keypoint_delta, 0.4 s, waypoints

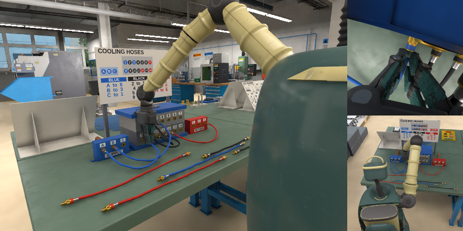R -136 330 989, 0 100 0, 77 0 64, 9. Base. Camera 391, -1 21 98, 100 3 0

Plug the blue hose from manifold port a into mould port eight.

R495501508504499506490499495 B500500500
